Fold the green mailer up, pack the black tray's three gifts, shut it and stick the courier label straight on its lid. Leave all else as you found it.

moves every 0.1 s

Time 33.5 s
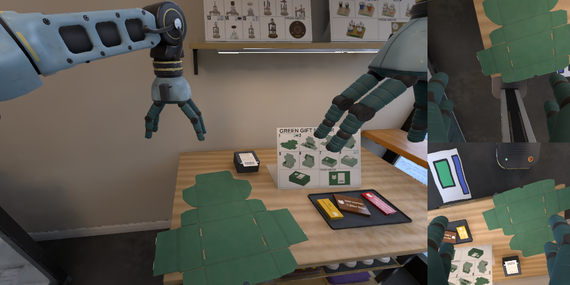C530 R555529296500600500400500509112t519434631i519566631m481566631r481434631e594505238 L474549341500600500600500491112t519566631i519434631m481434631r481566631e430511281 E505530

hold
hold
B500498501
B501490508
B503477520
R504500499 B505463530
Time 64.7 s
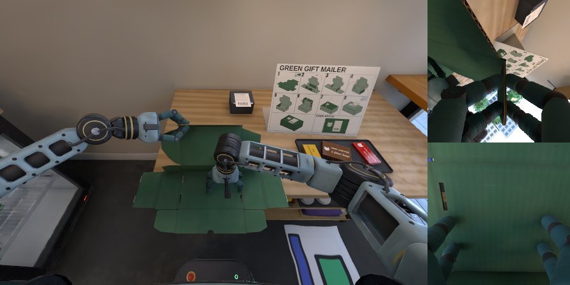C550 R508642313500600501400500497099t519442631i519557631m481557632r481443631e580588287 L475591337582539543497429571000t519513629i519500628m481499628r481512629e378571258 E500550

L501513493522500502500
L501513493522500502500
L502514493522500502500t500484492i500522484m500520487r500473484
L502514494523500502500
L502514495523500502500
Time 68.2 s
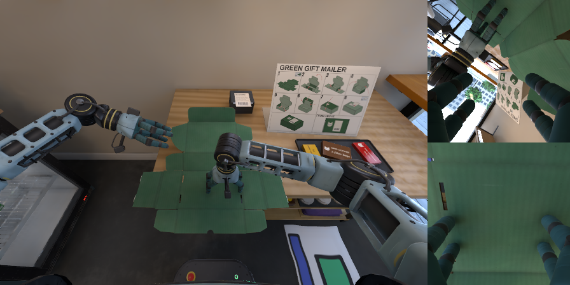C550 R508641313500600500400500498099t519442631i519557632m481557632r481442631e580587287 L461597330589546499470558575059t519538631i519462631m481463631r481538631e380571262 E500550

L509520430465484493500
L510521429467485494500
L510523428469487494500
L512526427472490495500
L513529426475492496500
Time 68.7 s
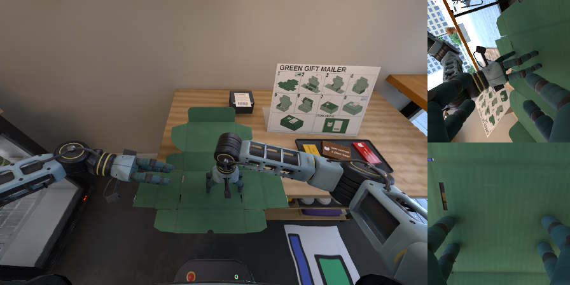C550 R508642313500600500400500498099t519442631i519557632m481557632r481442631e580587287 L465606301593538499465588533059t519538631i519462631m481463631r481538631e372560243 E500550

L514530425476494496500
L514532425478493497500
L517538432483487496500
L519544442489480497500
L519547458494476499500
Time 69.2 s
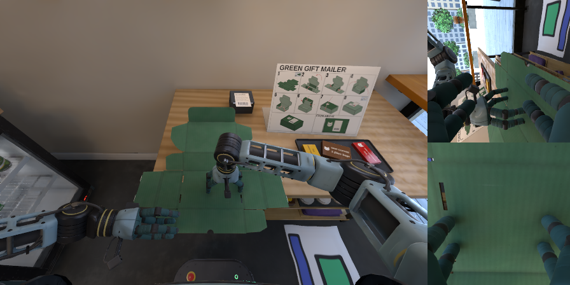C550 R508642313500600500400500498099t519442631i519557632m481557632r481442631e580587287 L471621272595531506469595501059t519538631i519462631m481463631r481538631e370555236 E500550

L518546472496476501500
L519545483497476502500
L520544492498475502500
L517537497499479503500
L510523500500486503500
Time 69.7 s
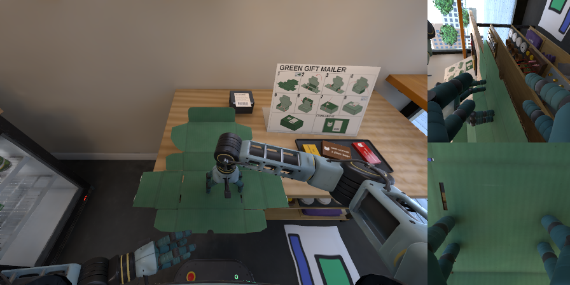C550 R508641313500600500400500498099t519442631i519557632m481557632r481442631e580587287 L479639266588531537472595487059t519538631i519462631m481463631r481538631e374573235 E500550

hold
hold
hold
hold
hold
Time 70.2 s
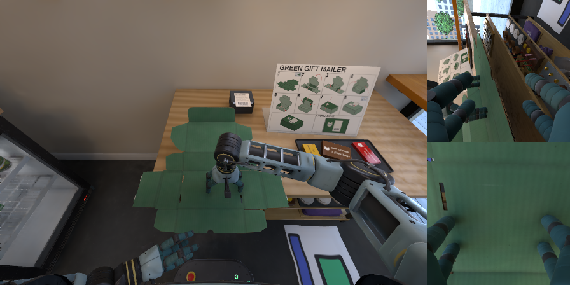C550 R508642313500600500400500498099t519442631i519557632m481557632r481442631e580587287 L480642266585532542471595485059t519538631i519462631m481463631r481538631e375576234 E500550

hold
hold
L501501501
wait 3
L502499509499501501500
L503499518499502501500
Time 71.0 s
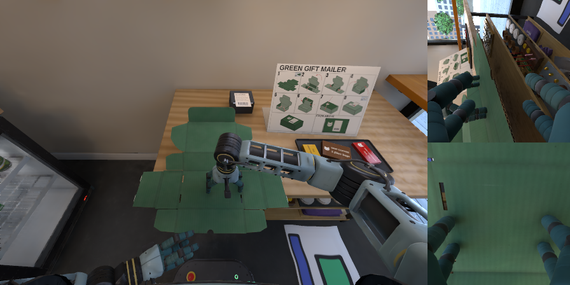C550 R508642313500600501400500498099t519442631i519557632m481557632r481442631e580587287 L480642267585533542471595485059t519538631i519462631m481463631r481538631e375577234 E500550

L505498525500503500500
L506497526500504500500
L507486518500506501500
L508473510499508502500
L506466506499510502500
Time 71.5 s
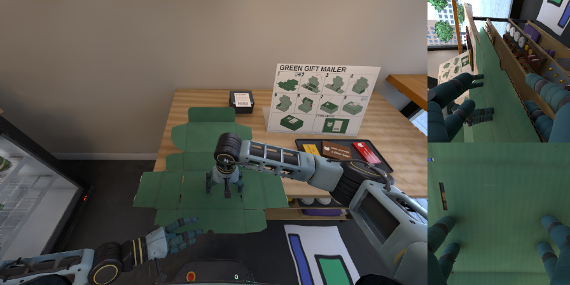C550 R508642313500600500400500498099t519442631i519557632m481557632r481442631e580587287 L483638275587534536469594487059t519538631i519462631m481463631r481539631e375576238 E500550

L504466508500512501500
L502469513501512500500
L502473518501512500500r500497501
L502478520501512500500r500496501
L501482524501513500500r500494500e503484526
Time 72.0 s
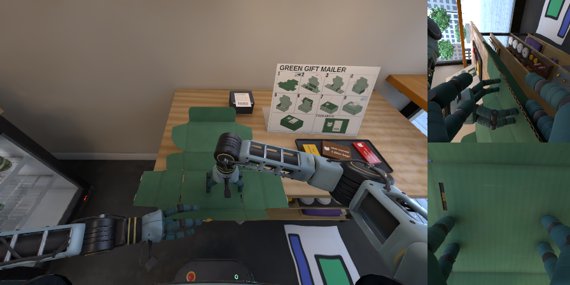C550 R508642313500600501400500498099t519442631i519557632m481557632r481442631e580587287 L483625280591535522467594491059t519538631i519462631m481463631r481543631e373565246 E500550

L500487531501515500500e505486531
L499492536500517500500r500491500e509490536
L499498537500516501500r500491500
L500502533501514501500r500490500
L500503522
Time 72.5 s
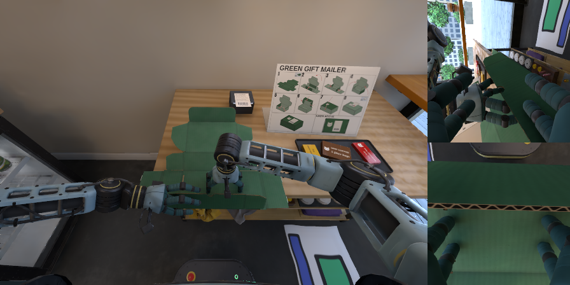C550 R508642313500600501400500498099t519442631i519557632m481557632r481442631e580587287 L482622293594535502465594498059t519538631i519462631m481463631r481537631e376561259 E500550

L500502512501504500500
L501501504
Lr500500501
Lr500502500
Lr500503500
Lr500504500
Lr500504500
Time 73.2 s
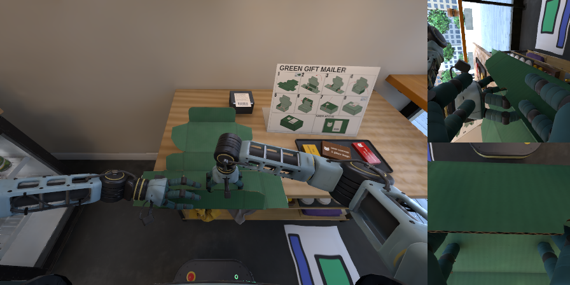C550 R508642313500600501400500498099t519442631i519557632m481557632r481442631e580587287 L482623295594535500465594500059t519538631i519462631m481463631r481533631e377561262 E500550

L500499488r500505500
R503509497499500499500 L500498471r500506500
R503509496499501499500 L500500463r500506500
R504509495500502499500 L501505465r500505500
R504509495500502500500 L501509470r500504500
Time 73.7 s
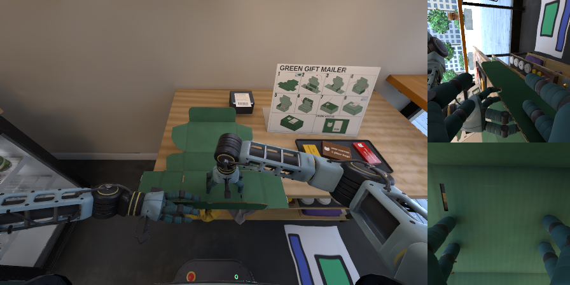C550 R508642313500600501400500499099t518443631i519558631m481558631r481443631e580587287 L482623284594535500465594500059t519538631i519462631m481463631r481539631e375561256 E500550

R505509495500502500500 L501511473
R505503495499502500500 L489509474500498501500r500501500
R505494495 L474504474500495503500r500499500
R504492496 L471501480500494504500r500498500
R502492497i500499500m500498500 L481499487
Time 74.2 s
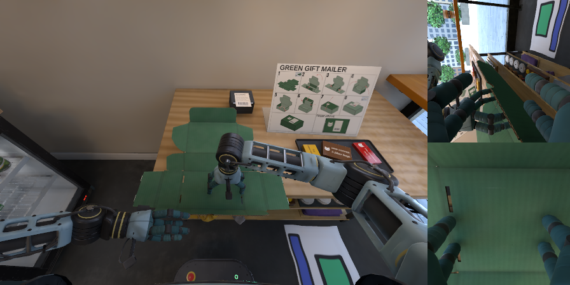C550 R509640311500600500400500501098t518443631i519558632m481558632r481443631e581587286 L474625274593537505463593498059t519538631i519462631m481463631r481540631e371559242 E500550

Rt500499500m500500499r500499500 Lr500498500
hold
hold
hold
hold
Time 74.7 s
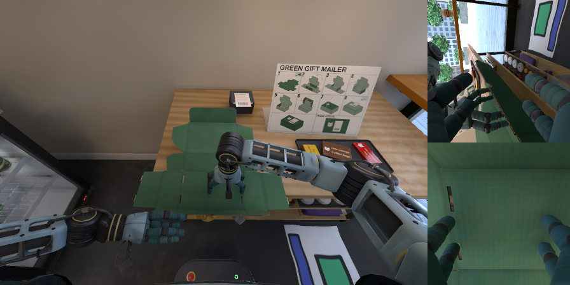C550 R509639311500600500400500501099t518442631i519557631m481558631r481442631e581586286 L473626274592538505462593498059t519538631i519462631m481463631r481538631e371559238 E500550

hold
L500500498
hold
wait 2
R500497499501498500500t500505500i500493500m500494500r500505500 L481504495500496502500t500492500i500508500m500508500r500492500
R500495499501494500500i500491500 L463507493501493504500t500488500i500512500m500512500r500488500
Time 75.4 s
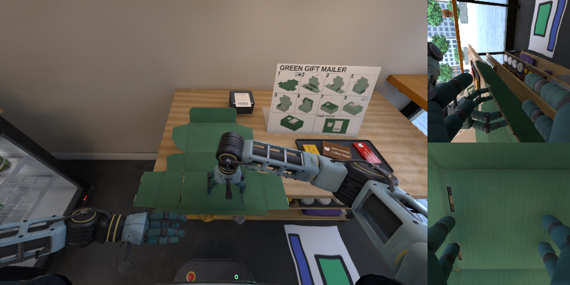C550 R509639311500600500400500500097t518443631i519556631m481557631r481443631e581586286 L472626273592538506462592497057t519536631i519463631m481464631r481537631e371558236 E500550

R499495498501484500500t500505500i500496500r500505500 L461508493502495504500t500488500i500512500m500512500r500488500e499487462
R498497497500474500500t500505500i500496500m500494500r500505500 L472507495503500504500t500488500i500512500m500512500r500488500e500490480
R498500497500467500500t500505500i500497500r500505500 L482506498504504504500t500490500i500511500m500511500r500488500
R498501498500464500500t500506500i500490500m500490501r500510501 L487506500505506503500t500495499i500509498m500510498r500491498
R498500498500463500500t500502500i500498500m500498500r500503500 L488505500505506503500t500496500i500504500m500505500r500496500
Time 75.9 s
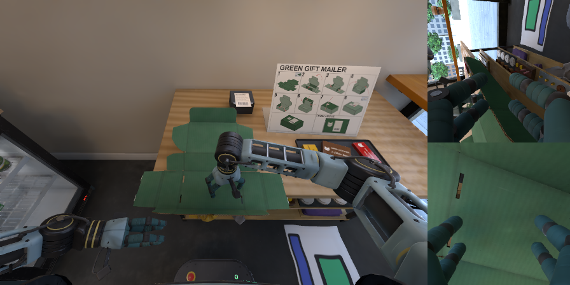C550 R508638311500600500406500465080t519452631i519548631m481548631r481452631e581584288 L459629272590543509457590501022t519519631i519481631m481481631r481519631e371554226 E500550

R498499497500463500500 L488505499505506503500t500494498i500509497m500509497r500491497
R498499497500464500500 L488504498505506504500t500487495i500519492m500519492r500481492
R498500497500464501500 L488504498505506503500t500498500i500504499m500504499r500496499
R498500497500464500500m500501500r500499500 L488505499505506503500t500505503i500494503m500493503r500506503
R498500497500464500500 L488505499505506503500t500507503
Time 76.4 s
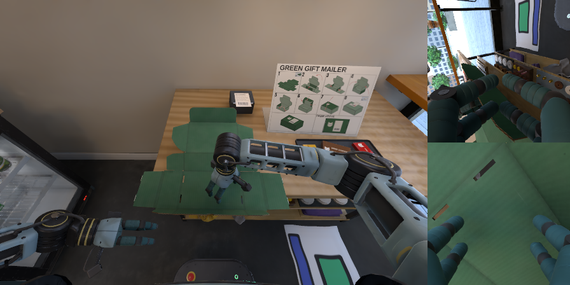C550 R507638310500600500438500421079t519452631i519547631m481547631r481452631e581581289 L454631272589546504454588512007t519513630i519490628m481490629r481511629e371554225 E500550

R497500497500464500500 L488504499505506504500
R497500497500463500500 L488504499505506504500
R498499497500463500500 L489504499505506503500
R498500497500465500500 L489505500505506503500
R499505498500476501500 L490507502507506505500
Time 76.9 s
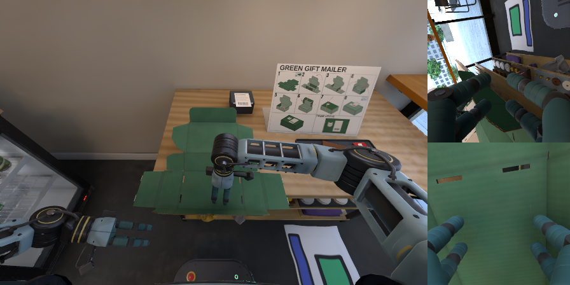C550 R506638309500600500488500401079t519452631i519547631m481548631r481452631e580579291 L448633271587550500451584523017t519517631i519483631m481483631r481517631e371553225 E500550

R499508499 L491508504509505506500
R501508499 L495506504508503505500
R501504499500499500500 L498503502
hold
hold
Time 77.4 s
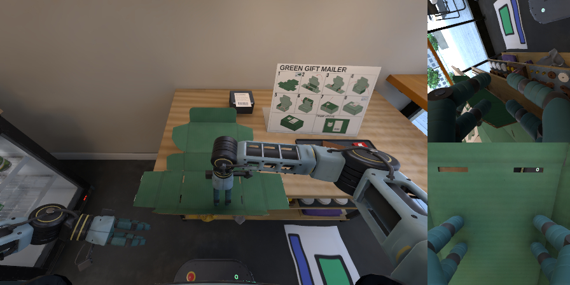C550 R505641309500600500499500400079t519452631i519547631m481548631r481452631e580579291 L446636273584555501448579532017t519517631i519483631m481483631r481517631e371553225 E500550

hold
R501502498 L507500503500501500500
R502505498501501500500 L514500506
R502507498 L519500509500502500500
R502508498 L519500512
